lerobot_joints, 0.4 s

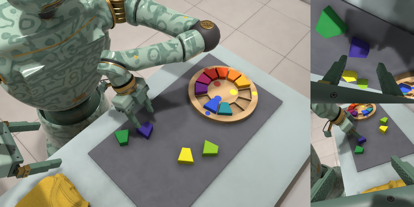R joints 72 54 -12 124 -100 112 -57, 444 -187 1012, 8 77 -63, 100 -6 5, 110. L joints 109 25 -88 136 122 -137 -5, 448 95 840, 43 13 -90, -28 96 0, 60. Torso joints 141. Base. Camera 825 -171 1600, -43 36 -83, 64 77 0
{"right_j1.pos": 71.7, "right_j2.pos": 53.8, "right_j3.pos": -12.1, "right_j4.pos": 124.0, "right_j5.pos": -99.7, "right_j6.pos": 111.5, "right_j7.pos": -56.6, "right_grip.pos": 100, "left_j1.pos": 109.3, "left_j2.pos": 25.2, "left_j3.pos": -87.6, "left_j4.pos": 135.9, "left_j5.pos": 121.6, "left_j6.pos": -136.8, "left_j7.pos": -5.1, "left_grip.pos": 54, "t1.pos": 141.1, "forward.pos": 0.0, "left.pos": 0.0, "turn_left.pos": 0.0}

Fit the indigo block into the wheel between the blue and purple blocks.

{"right_j1.pos": 71.8, "right_j2.pos": 53.8, "right_j3.pos": -12.1, "right_j4.pos": 124.0, "right_j5.pos": -99.6, "right_j6.pos": 111.5, "right_j7.pos": -56.6, "right_grip.pos": 100, "left_j1.pos": 108.6, "left_j2.pos": 23.0, "left_j3.pos": -88.1, "left_j4.pos": 137.0, "left_j5.pos": 120.5, "left_j6.pos": -138.6, "left_j7.pos": -3.5, "left_grip.pos": 54, "t1.pos": 140.5, "forward.pos": 0.0, "left.pos": 0.0, "turn_left.pos": 0.0}
